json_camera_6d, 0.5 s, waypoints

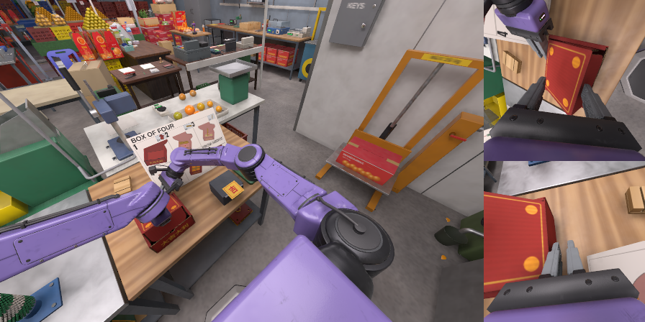R -354 164 704, -51 84 17, -69 -52 50, 15. L -285 177 555, -32 40 86, 64 76 -12, 70. Base. Head -38 46. Camera 1480, 0 -69 -72
{"right": {"position": [-0.354, 0.164, 0.704], "rotation": [-0.508, -0.136, -0.850, -0.695, -0.519, 0.498], "gripper": 0.015}, "left": {"position": [-0.285, 0.177, 0.555], "rotation": [0.704, -0.511, 0.493, 0.636, 0.763, -0.116], "gripper": 0.070}, "base": [0.000, 0.000, 0.000], "head": [-0.666, 0.806]}

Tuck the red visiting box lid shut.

{"right": {"position": [-0.354, 0.164, 0.704], "rotation": [-0.509, -0.137, -0.850, -0.694, -0.519, 0.499], "gripper": 0.015}, "left": {"position": [-0.300, 0.145, 0.543], "rotation": [0.701, -0.514, 0.495, 0.636, 0.764, -0.109], "gripper": 0.070}, "base": [0.000, 0.000, 0.000], "head": [-0.666, 0.806]}
